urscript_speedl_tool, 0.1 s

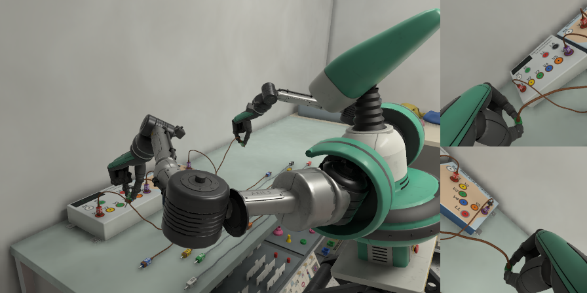R 92 446 1311, 5 100 7, -82 0 58, 2, tips 15 35 124, 16 58 126, 7 45 62, -10 43 56, -22 42 51. L -229 443 855, -6 100 -7, 83 1 -56, 1, tips 15 -35 124, 16 -58 126, 6 -45 63, -10 -43 56, -22 -41 51. Base. Camera 1419, 1 34 94, 100 -2 0

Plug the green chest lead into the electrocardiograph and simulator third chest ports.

speedl(in_tool([0.076, 0.036, -0.012, -0.26, 0.35, 0.02]), a=5) # right
rq_move(255) # right
set_thumb([0.000, 0.000, 0.000]) # right
set_index([0.000, 0.000, 0.000]) # right
set_middle([0.000, 0.000, 0.000]) # right
set_ring([0.000, 0.000, 0.000]) # right
set_little([0.000, 0.000, 0.000]) # right
speedl(in_tool([0.015, -0.027, -0.005, 0.17, 0.26, -0.02]), a=5) # left
rq_move(255) # left
set_thumb([0.000, 0.000, 0.000]) # left
set_index([0.000, 0.000, 0.000]) # left
set_middle([0.000, 0.000, 0.000]) # left
set_ring([0.000, 0.000, 0.000]) # left
set_little([0.000, 0.000, 0.000]) # left
set_base([0.000, 0.000, 0.00])
